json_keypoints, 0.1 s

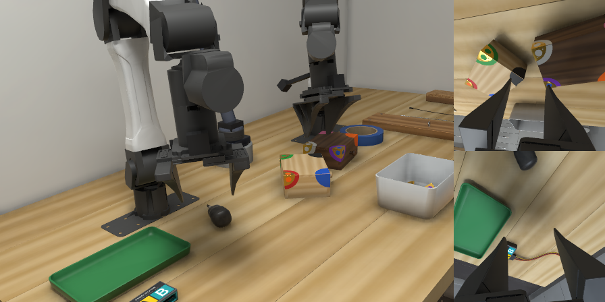R 268 -342 114, 8 -1 -100, 67 74 5, 75. L 201 67 92, 23 -17 -96, 35 93 -8, 56. Camera 757 -789 407, -66 67 -33, 73 68 -7
{"right": {"points": [257.4, -341.3, 234.0, 235.7, -377.1, 111.9, 299.3, -306.7, 116.9]}, "left": {"points": [173.1, 87.3, 207.2, 213.9, 102.5, 89.1, 187.7, 31.8, 95.2]}}

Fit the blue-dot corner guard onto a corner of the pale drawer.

{"right": {"points": [257.5, -341.1, 234.2, 235.9, -377.0, 112.2, 299.4, -306.5, 117.1]}, "left": {"points": [182.4, 123.2, 192.5, 239.5, 129.1, 80.6, 203.2, 62.9, 84.1]}}
